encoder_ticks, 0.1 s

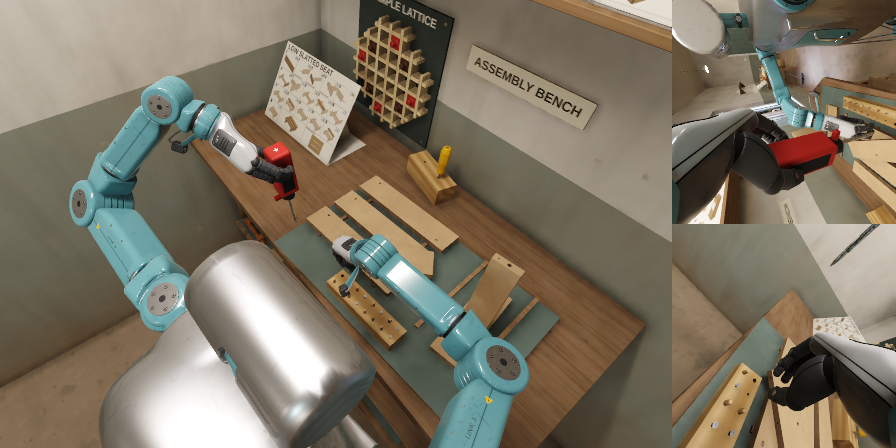R joints 86 -3 -84 87 61 -59 12, 436 188 144, 18 1 -98, 21 98 5, 16, tips 15 31 124, 24 62 126, 6 62 125. L joints 114 91 -56 116 138 -76 -81, 358 309 452, 76 -21 -61, 27 96 0, 36, tips 17 -21 124, 23 -72 126, 7 -72 125. Torso joints 312. Base. Camera 22 -173 959, 46 45 -77, 70 -72 0
3029,2015,1098,3038,2746,1377,2184,16,15,31,124,24,62,126,6,62,125,3343,3082,1406,3373,3616,1186,1121,36,17,-21,124,23,-72,126,7,-72,125,312,0,0,2048

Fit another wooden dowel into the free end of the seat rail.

3035,1949,1050,2935,2815,1417,2241,17,15,31,124,24,62,126,6,63,126,3343,3082,1405,3373,3616,1187,1120,20,20,-57,111,21,-52,120,6,-53,118,312,0,0,2048
